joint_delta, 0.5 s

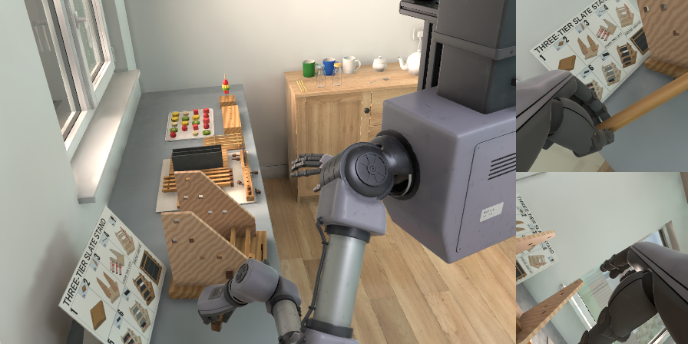R joints 15 -5 88 80 -59 -100, 597 -7 284, 64 57 -51, 2 66 76, 96, tips 15 -12 123, 26 105 124, 5 106 125, -16 106 122, -40 102 103. L joints -42 32 127 -14 -60 78, 290 416 193, 14 -5 -99, -72 -69 -6, 8, tips 15 -37 124, 22 -60 125, 5 -59 125, -12 -43 55, -28 -41 51. Torso joints 608. Base. Camera -540 664 1083, 79 -35 -50, -44 -90 -6

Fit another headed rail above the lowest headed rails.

R499500501500500500500t500500500i500500500r500500500 L552553355529514685492t505468484i498519492m500517492r500501501l500500500 B500500500
